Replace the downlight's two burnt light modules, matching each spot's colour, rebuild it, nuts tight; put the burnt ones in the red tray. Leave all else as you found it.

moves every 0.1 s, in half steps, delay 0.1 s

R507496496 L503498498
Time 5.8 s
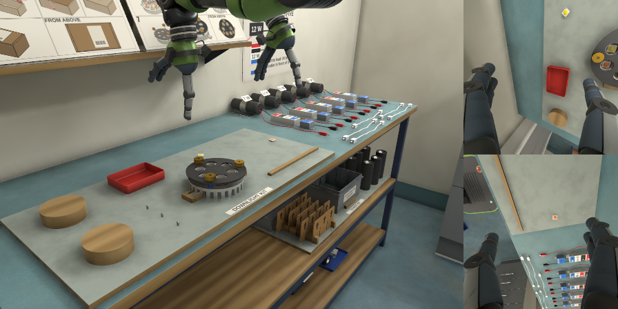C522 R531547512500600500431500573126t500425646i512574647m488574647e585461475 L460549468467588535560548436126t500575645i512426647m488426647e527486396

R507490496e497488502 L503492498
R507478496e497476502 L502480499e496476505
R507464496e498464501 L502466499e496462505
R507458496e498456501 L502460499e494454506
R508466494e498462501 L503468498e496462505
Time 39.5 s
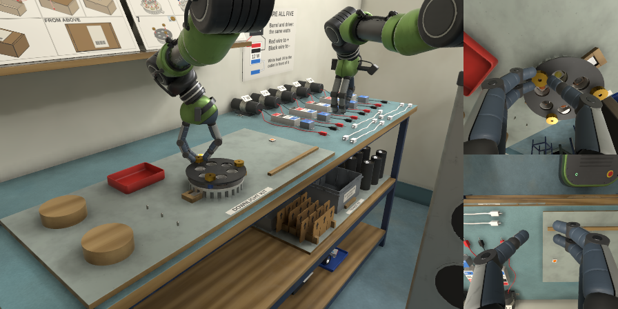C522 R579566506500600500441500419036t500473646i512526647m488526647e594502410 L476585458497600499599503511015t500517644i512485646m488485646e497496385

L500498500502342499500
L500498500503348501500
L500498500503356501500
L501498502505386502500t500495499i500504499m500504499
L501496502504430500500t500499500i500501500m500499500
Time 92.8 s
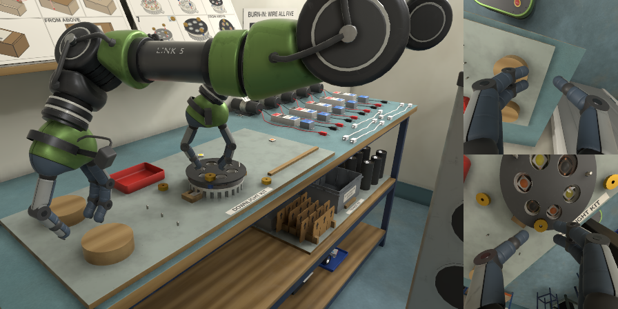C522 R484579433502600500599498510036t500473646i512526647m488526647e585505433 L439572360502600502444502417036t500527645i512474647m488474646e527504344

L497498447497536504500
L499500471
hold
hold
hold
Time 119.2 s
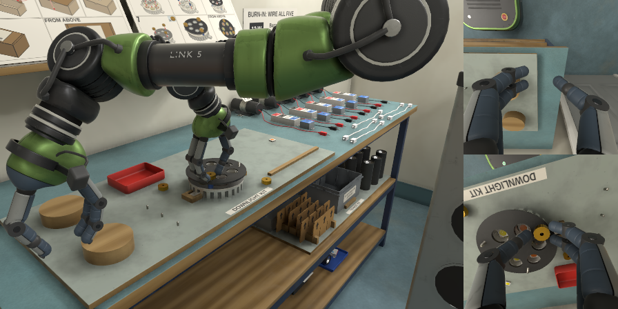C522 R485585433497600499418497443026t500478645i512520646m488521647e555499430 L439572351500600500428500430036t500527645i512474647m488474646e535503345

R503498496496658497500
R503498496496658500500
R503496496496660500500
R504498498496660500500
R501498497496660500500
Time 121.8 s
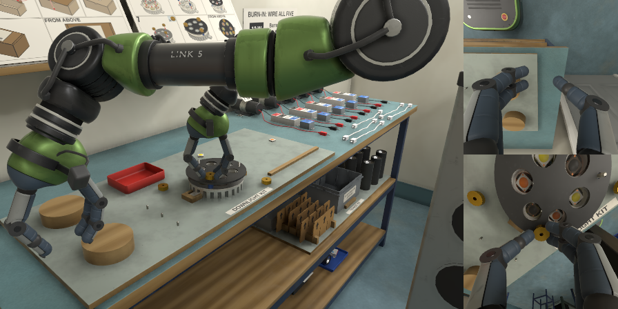C522 R484585433501600501598498520016t500482645i512515646m488515646e584505433 L439572351500600500428500430036t500527645i512474647m488474646e535503345

R504498498500368500500i500495498
R504496498500354500500
R504496498500346500500t500509497i500494498m500493497
R504498498498344501500t500511496i500493497m500492497
R504498498497342499500i500492497m500491497
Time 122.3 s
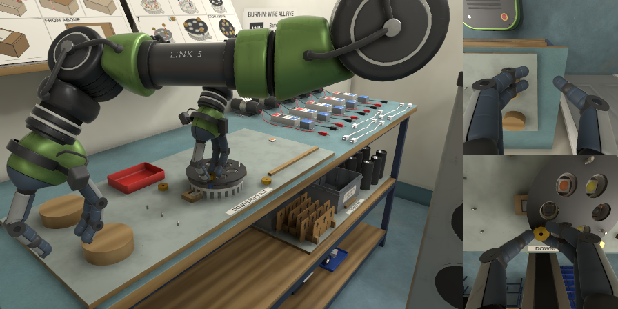C522 R485585433501600503546497589016t500482645i512515646m488514646e574504434 L439572351500600500428500430036t500527645i512474647m488474646e535503345

R504496500499342498500
R504496500501342497500
R504496500501342497500
R504496500501342497500
R504496500500342496500
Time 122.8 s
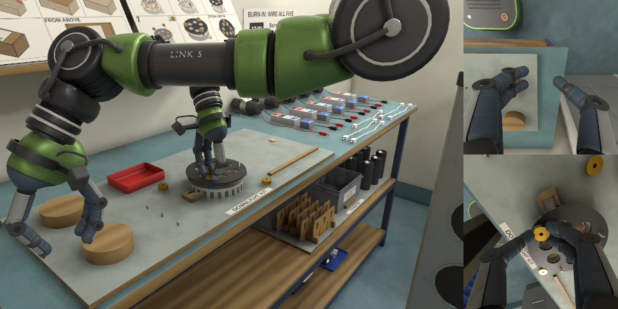C522 R485585433497600502441496581015t500482645i512515646m488514646e557500436 L439572351500600500428500430036t500527645i512474647m488474646e535503345

R505496502501342497500
R505496502501342497500
R503496501501342497500
R503498501502342499500
R503498501502342499500
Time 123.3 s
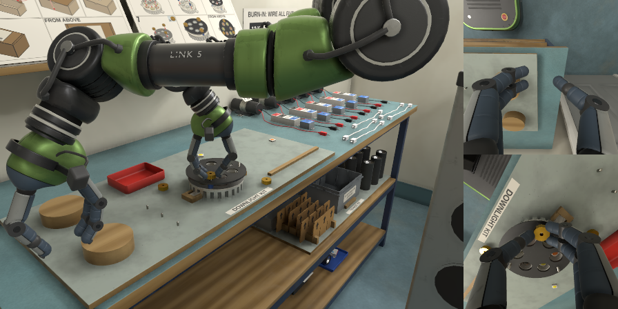C522 R485585433497600499404497472015t500483645i512515646m488515646e551498431 L439572351500600500428500430036t500527645i512474647m488474646e535503345

R503498501502342499500
R501498502503342501500
R501498502503342501500
R501498502503342501500
R500498500503340501500
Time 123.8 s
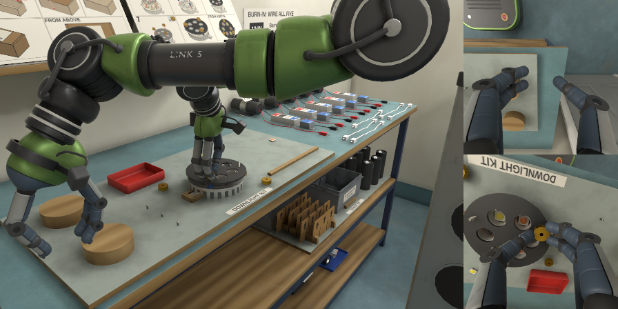C522 R485585434500600497471497404015t500483645i512515646m488515646e561501429 L439572351500600500428500430036t500527645i512474647m488474646e535503345

R502498499501340502500
R502498499500344504500
R502498499500352504500
R500498500500378504500
R500498500500422504500
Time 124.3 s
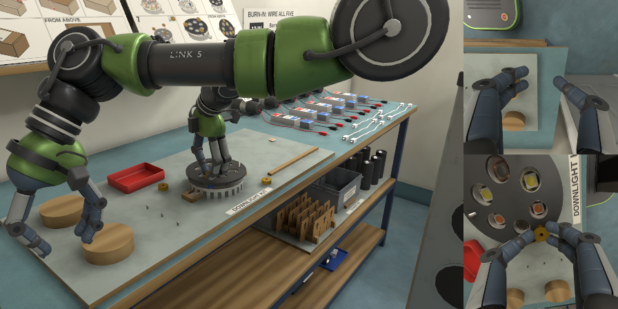C522 R485585433503600499572497431015t500482645i512515646m488515646e578504431 L439572351500600500428500430036t500527645i512474647m488474646e535503345

hold
Rm500490495
hold
hold
hold
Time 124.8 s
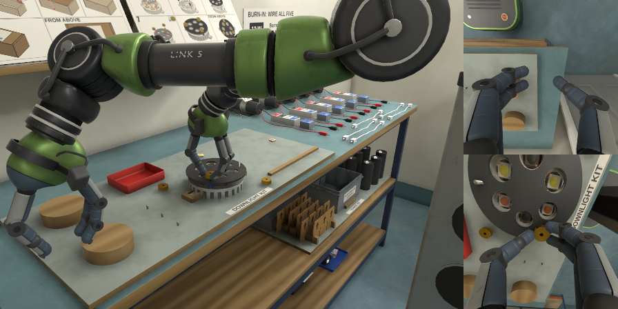C522 R484585433502600500591498459015t500483645i512515646m488515646e582505432 L439572351500600500428500430036t500527645i512474647m488474646e535503345

R502494499
R502488499
R502484499
R502482499498500501500
R502484499
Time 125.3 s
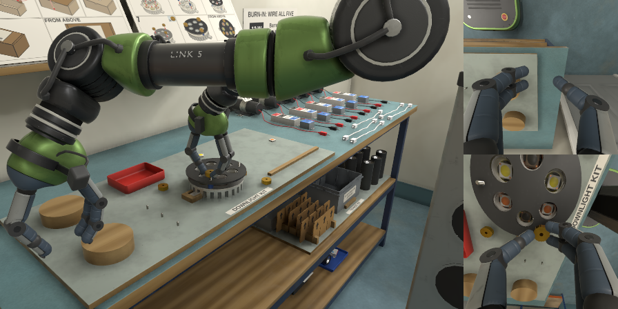C522 R484584433502600500591498459015t500483645i512515646m488515645e583505432 L439572351500600500428500430036t500527645i512474647m488474646e535503345

Rt500508498i500493498m500492498
Rt500506498i500495498m500493498
hold
hold
R500490487500504500500
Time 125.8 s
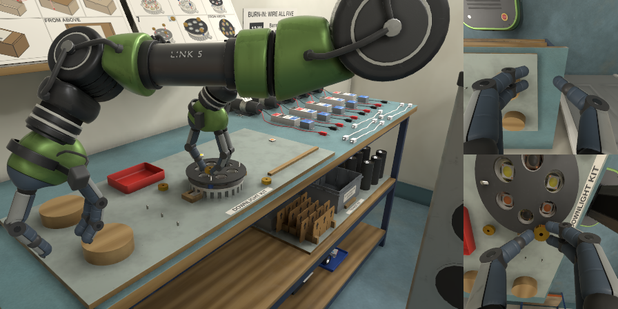C522 R484582433502600500591498459016t500482645i512515646m488515646e583505432 L439572351500600500428500430036t500527645i512474647m488474646e535503345

R494484471500508500500
R486486442500516500500
R479500421501522502500
R478532419500522500500
R485560436500516500500
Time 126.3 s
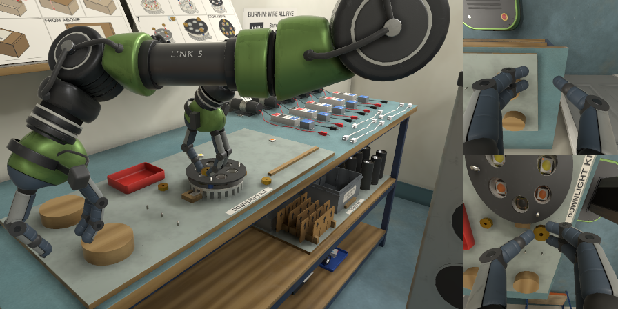C522 R482580426502600499588498453016t500482645i512515646m488515646e580505431 L439572351500600500428500430036t500527645i512474647m488474646e535503345

R491576462498510501500t500508498i500494498
R497576481t500509497i500493498m500492498
R502562495t500510496i500492497m500491497
R502544499t500508497i500494498m500493498
R503524501t500503499i500498499m500498499
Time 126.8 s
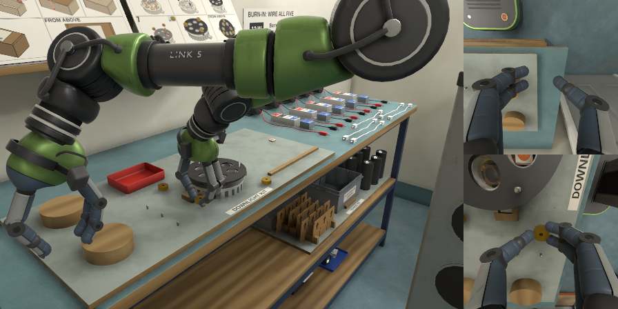C522 R480594418501600499584498446016t500482645i512515646m488515646e571503428 L439572351500600500428500430036t500527645i512474647m488474646e535503345

Rt500499500i500501500m500501500
Rt500497500i500502500m500502500
Rt500496500i500503500m500503500
Rt500496500i500504500m500504500
Rt500493500i500508500m500508500
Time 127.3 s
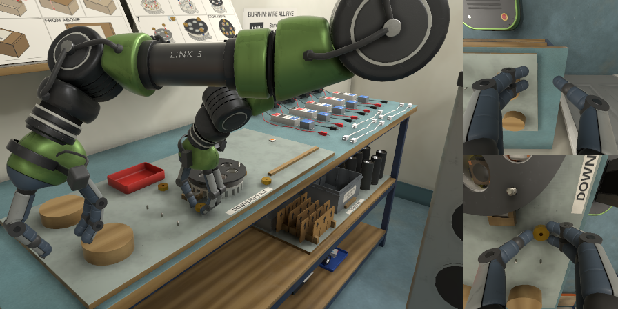C522 R480597418501600499584498446021t500479645i512517646m488517646e570503428 L439572351500600500428500430036t500527645i512474647m488474646e535503345

Rt500495500m500508500
hold
Ri500503500
hold
hold
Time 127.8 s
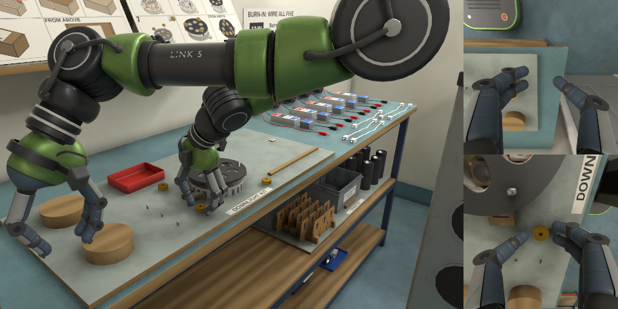C522 R480597418501600499584498446035t500473645i512525646m488526646e570503428 L439572351500600500428500430036t500527645i512474647m488474646e535503345

Lt500502501i500498500m500497501
Lt500514504i500486503m500486504
Lt500527505i500469504m500472504
Lt500541500i500462501m500460500
Lt500533498i500465497m500464497
Lt500524496i500478496m500476496
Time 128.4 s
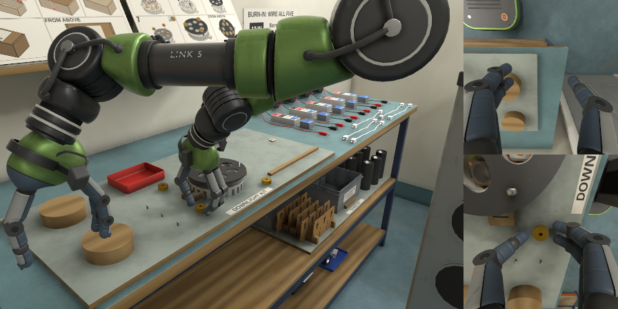C522 R480597418501600499584498446036t500473645i512526646m488526646e570503428 L439572351500600500428500430099t500559649i512443651m488443650e535503345

Lt500511497i500488497
hold
hold
R502484499t500491500i500509500m500509500 Lt500492500i500508500m500508500
R502464499t500482500i500518500m500518500 Lt500488500i500512500m500512500
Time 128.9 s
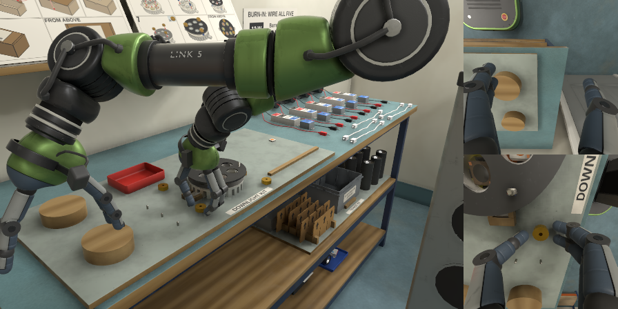C522 R480597418501600499584498446036t500473645i512526646m488526646e570503428 L439572351500600500428500430126t500575646i512426647m488427647e535503345

R503438501500502500500t500479500i500521500m500521500 Lt500488500
R506422508500506500500 Lt500490499i500510499m500510499
R515424528500522500500i500508500 Lt500489499i500510499m500510499
R526436554500542500500 Lt500489500i500511500m500511500
R533460580500562500500 Lt500488500i500511500m500512500
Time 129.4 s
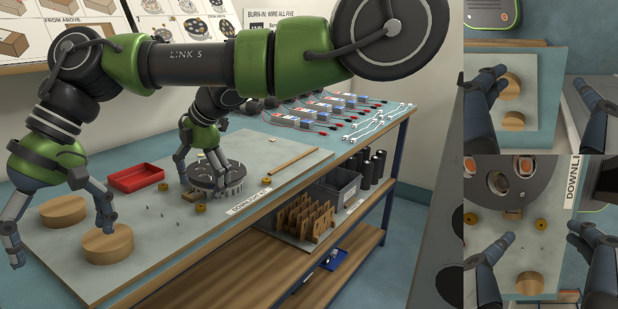C522 R481584420501600499581499441078t500452645i512547646m488547646e575504429 L439572351500600500428500430095t500557645i512444647m488444646e535503345

R537480593503572501500 Lt500487497i500512498m500513497
R537492591503572501500 Lt500488493i500512494m500512493
R535498583503566501500 Lt500487487i500512488m500513487
R527498565502552499500 Lt500488487i500512486m500512487
R521500548502538499500 Lt500489490i500511489m500511490
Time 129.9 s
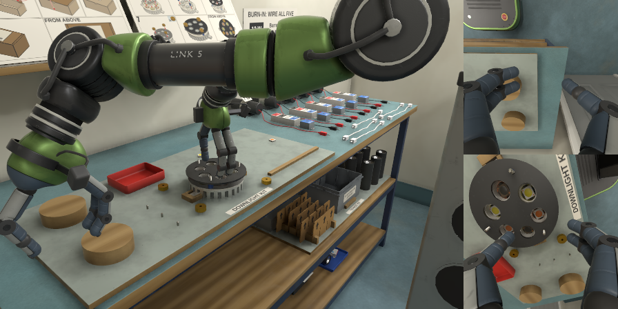C522 R488581437500600499545499411079t500451645i512547646m488548646e579505432 L439572351500600500428500430057t500538637i512463639m488464638e535503345

R514500527502522499500 Lt500499500i500501500m500500499
Lt500497498i500501500m500501499
Lt500499499i500501499m500500499
Lt500494496i500505496m500504497
R502498499 Lt500493496i500506496m500506497
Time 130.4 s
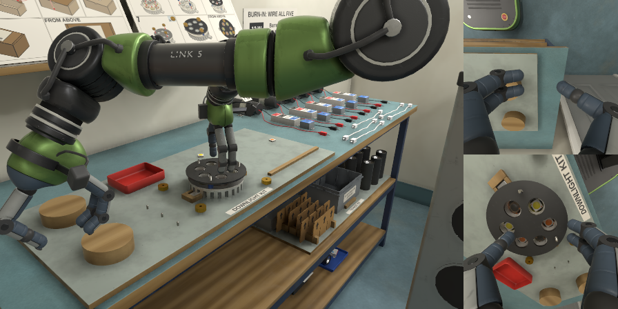C522 R490581442500600499533499406079t500451645i512547646m488548646e579505432 L439572351500600500428500430042t500529630i512471631m488471631e535503345

Lt500499500i500502499m500502500
hold
hold
R500498500
hold
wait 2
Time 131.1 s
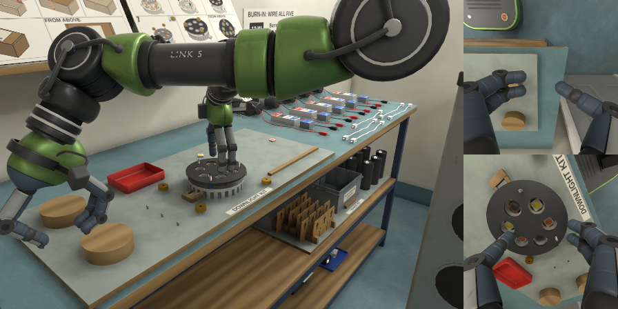C522 R489581442500600500533500406079t500451645i512547646m488548646e579504432 L439572351500600500428500430038t500528630i512473630m488473631e535503345

hold
R504504498
R504508498
R504512498
R503512496500498500500
R503512496
R504514498
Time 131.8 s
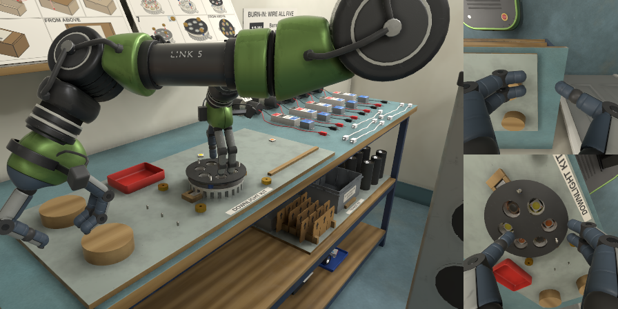C522 R489582442500600500533500406079t500451645i512547646m488548646e579504432 L439572351500600500428500430038t500528630i512473630m488473631e535503345

R502514499
R502512499
R502512499
R504512500
R503512501
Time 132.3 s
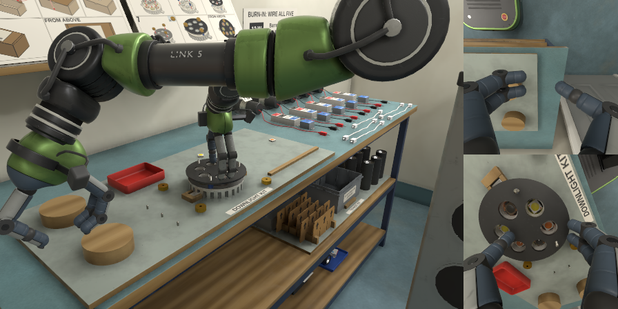C522 R489585442500600499534499406079t500451645i512547646m488548646e578504432 L439572351500600500428500430038t500528630i512473630m488473631e535503345

R503510501
R502512499
R502510499
R502498499
Ri500501501
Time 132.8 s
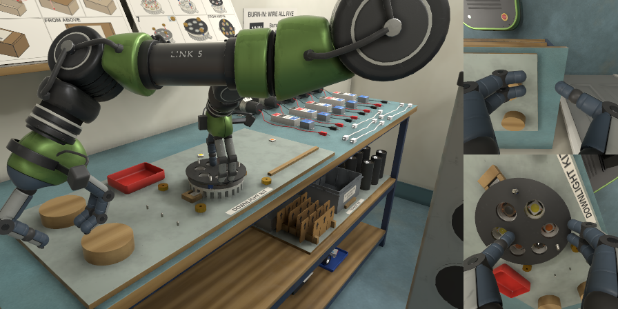C522 R489587442500600500534500406079t500451645i512547646m488548646e577504432 L439572351500600500428500430038t500528630i512473630m488473631e535503345

Rt500500501
hold
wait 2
Rt500503500i500497500m500495500
Rt500504500i500496500
R503500501m500495501
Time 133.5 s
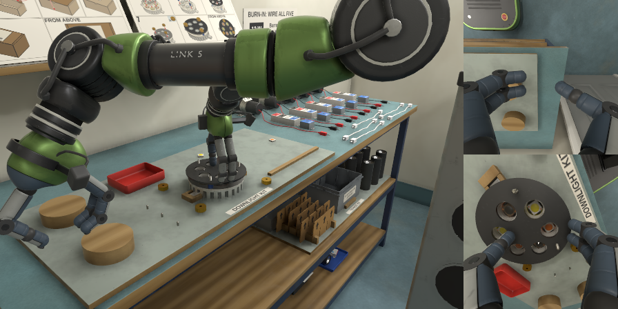C522 R489587442500600500534500406076t500453646i512546647m488546646e577504432 L439572351500600500428500430038t500528630i512473630m488473631e535503345

Rt500499500i500495500m500499501
Ri500495500
R503502501t500501500i500499500
Rt500510499i500494499m500494499
Rt500519498i500487499m500487499
R503500501t500525496i500482498m500482498
hold
R502500499
Rt500524497
R502500499500500500500
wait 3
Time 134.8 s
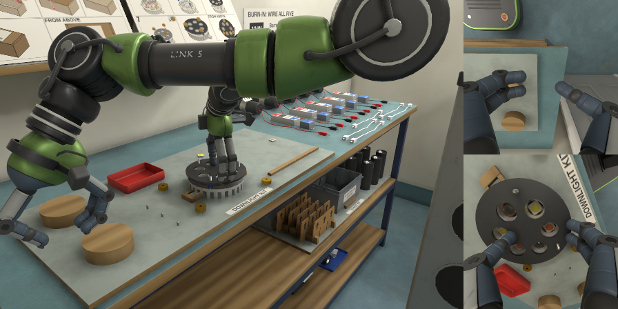C522 R489587442500600499534499406076t500453645i512546647m488546647e577504432 L439572351500600500428500430038t500528630i512473630m488473631e535503345

R502490499
R502480499
R502470499
R504466503
R508466511
R515470528
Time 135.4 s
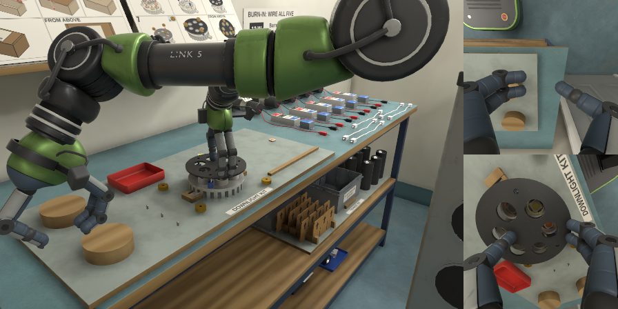C522 R490583442500600499534499406076t500453645i512546647m488546647e578504432 L439572351500600500428500430038t500528630i512473630m488473631e535503345

R526480559
R538488586
R550496609
R556498620
R559500622
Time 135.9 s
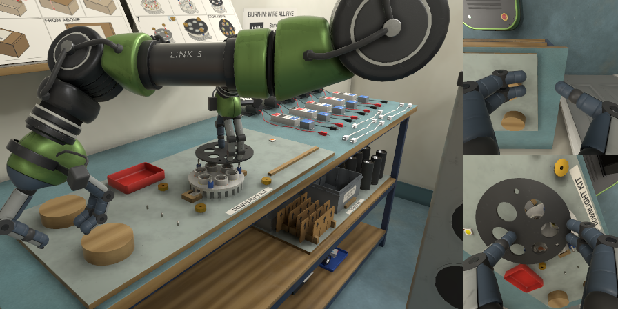C522 R496580457500600499534499406076t500453645i512546647m488546647e584505433 L439572351500600500428500430038t500528630i512473630m488473631e535503345

R561498621
R570500617
R576504607
R572530586
R557556562
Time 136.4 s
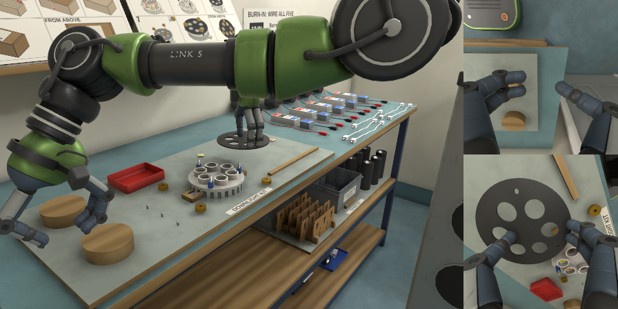C522 R510581482500600498534498406076t500453645i512546647m488546647e592505430 L439572351500600500428500430038t500528630i512473630m488473631e535503345

R536576535
R517580516
R505566504
R503548501t500523497
R502526499t500517498i500487499m500487499
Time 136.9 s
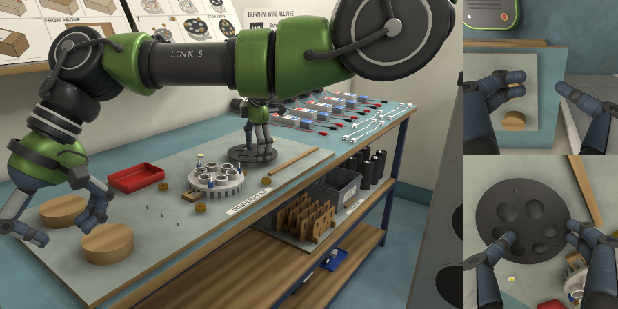C522 R514595487500600499534499406076t500453645i512546647m488546647e589505432 L439572351500600500428500430038t500528630i512473630m488473631e535503345

R504512498t500505500i500496500m500496500
Rt500497500i500503500m500503500
Rt500495500i500504500m500504500
Ri500505500m500505500
Ri500503500m500503500
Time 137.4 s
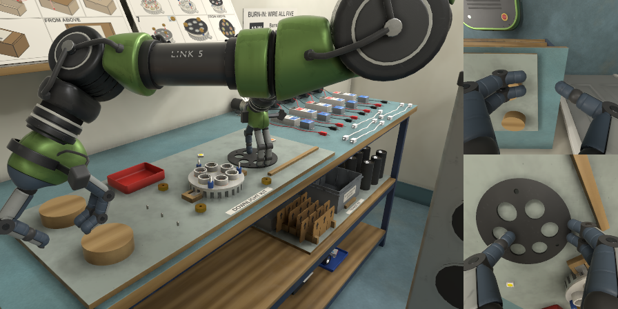C522 R515597487500600499534499406081t500451645i512548647m488548647e588505432 L439572351500600500428500430038t500528630i512473630m488473631e535503345

Rt500499500i500501500
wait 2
R502486499
R502474499
R502464499
R502464499
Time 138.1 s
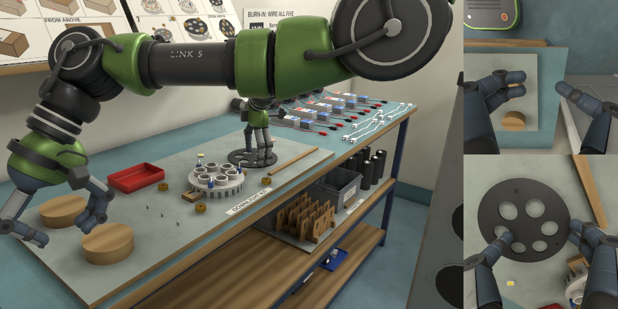C522 R514596487500600499534499406084t500449645i512550647m488550647e589505431 L439572351500600500428500430038t500528630i512473630m488473631e535503345

R502474499
hold
R502494499
hold
hold
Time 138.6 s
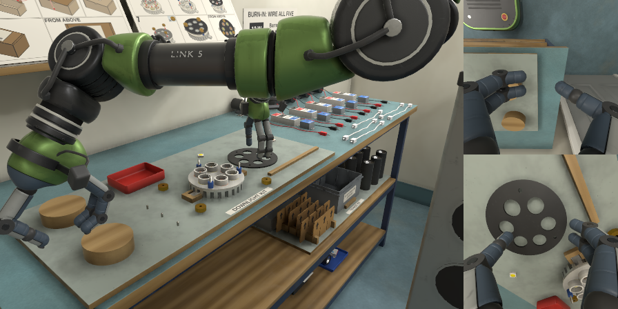C522 R515591487500600499534499406084t500449645i512550647m488550647e591505431 L439572351500600500428500430038t500528630i512473630m488473631e535503345

L502498499
R502496499
Re505516497 Le502516499
Re509528495 L502498499e504528500
Re511540494 Le504538500
R502500499e511540494 Le504540500
Re509538495 L502498499e502538499
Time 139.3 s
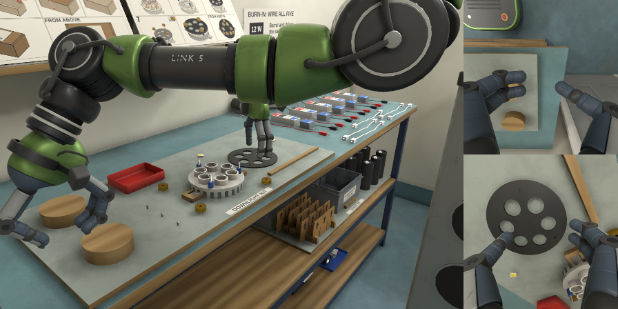C522 R515591487500600499534499406084t500449645i512550647m488550647e592508430 L439572351500600500428500430038t500528630i512473630m488473631e535506344

L502500499e502530499
hold
hold
hold
hold
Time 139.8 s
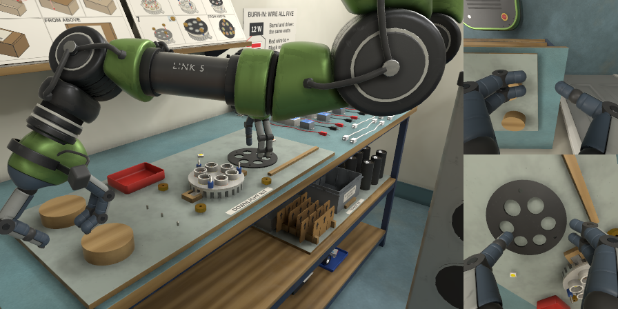C522 R515591487500600499534499406084t500449645i512550647m488550647e593514429 L439572351500600500428500430038t500528630i512473630m488473631e536511344

R502480499 L499500521
R503458501 L499498546
R504430507500502500500 L498498582500498500500
R509416518500510500500 L496498608
R523426549500526500500 L497500628
R536450578500542500500 L498500639500498500500
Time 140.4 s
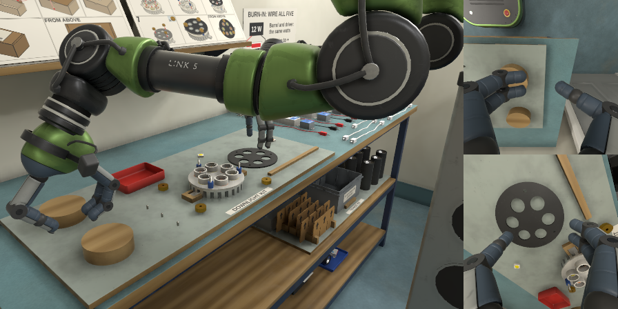C522 R515582488500600499532500405084t500449645i512550647m488550647e594513428 L439572362500600500429500430038t500528630i512473630m488473631e531512343

R547474607500556500500 L509500642502496499500
R550490618500562500500 L520500643
R553496623501564497500 L538498638502496499500
R554498625501564497500 L553498632
R556498624502564499500 L571498623
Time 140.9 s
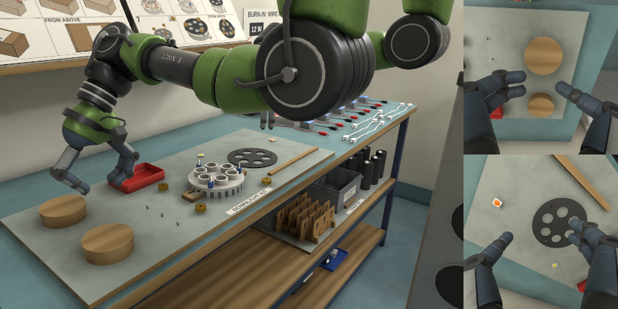C522 R523576508499600499497499400084t500449645i512550647m488550647e587514433 L440572390500600499430499428038t500528630i512473630m488473631e518514346

R555498622502564499500 L584500617502498499500
R551498615502562499500 L594500611502496499500
R547498607501556497500 L599500606
R538498586502546499500 L598498605
R528498562502534499500 L599498604504496498500
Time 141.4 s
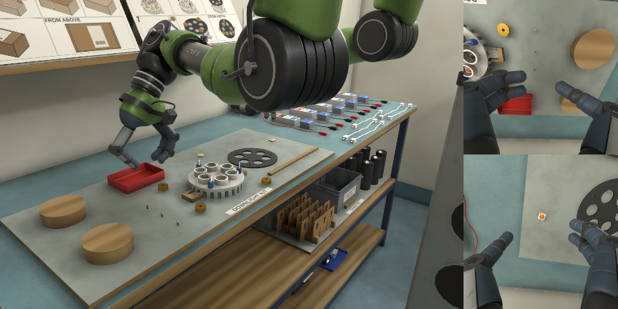C522 R533576532499600499455499411084t500449645i512550647m488550647e577512447 L456572414499600499432499427038t500528630i512473630m488473631e513514353

R519498535502520499500 L599500604507496501500
R508498516 L601500603513496502500
R504498503 L600500601515498503500
L600500601519498501500
L598504600521498501500
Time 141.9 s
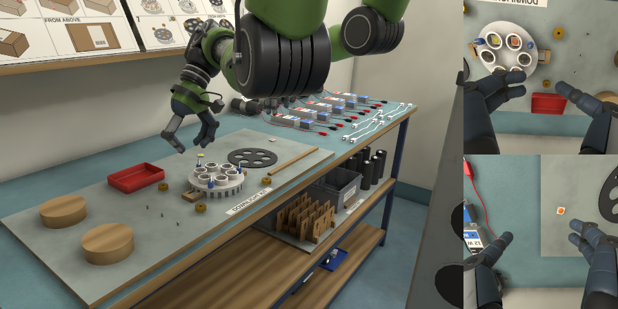C522 R537576541500600499442499419084t500449645i512550647m488550647e573510454 L476572436497600504433501425038t500528630i512473630m488473631e511513363

L592516594517498498500
L571544576504498495500
L547572550490498494500
L523580526480498492500
L510570511478500493500
